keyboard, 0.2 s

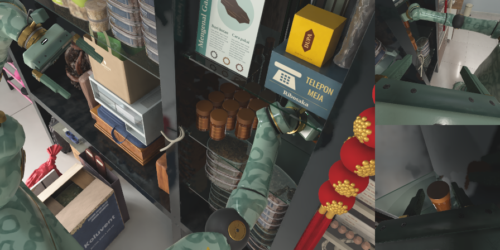R 380 700 648, 83 40 39, 43 0 -90, 62. L -250 530 633, 77 52 -36, -53 21 -82, 110. Camera 1871, 0 74 67, 100 0 0

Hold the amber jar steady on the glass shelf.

R> d1 f7 w1 i1 l2
